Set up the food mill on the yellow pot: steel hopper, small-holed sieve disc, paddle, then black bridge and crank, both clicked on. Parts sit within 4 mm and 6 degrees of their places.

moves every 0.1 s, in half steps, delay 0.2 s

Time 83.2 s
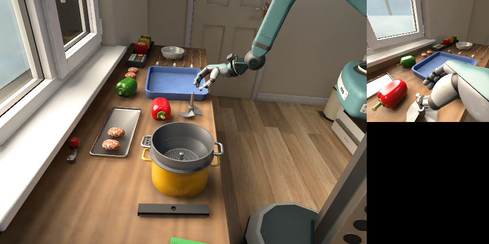C534 R524612487436570470459501591028t515525625i521569626m504568625e597493467

hold
R494512499502498501500
R487524494503496499500
R484530492
R485528493500498500500t500501500i500498500
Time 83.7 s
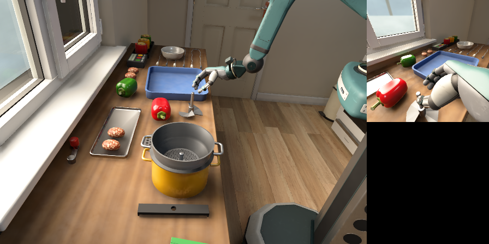C534 R523615486436571470458500591028t515525625i521569626m504568625e595496467

R489524495t500505499i500497499m500499500
R490518496t500503500i500496500m500497500
R494510499500500500500t500504499i500498499m500499499
Rt500501500i500499500m500498500
Rt500503500i500499500m500499500
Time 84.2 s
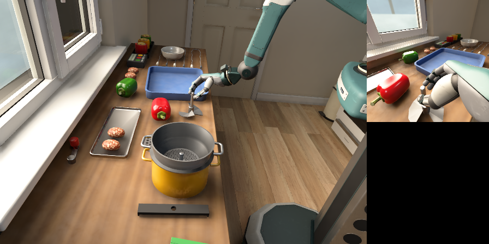C534 R520622485436571469456500590022t515529624i521566625m504566625e591502467

Ri500497501m500497501
Rt500503500m500495500
Rt500504500i500495500m500495500
Ri500494500m500495500
Rt500504500i500494500m500495500
Rt500504500i500494500m500495500
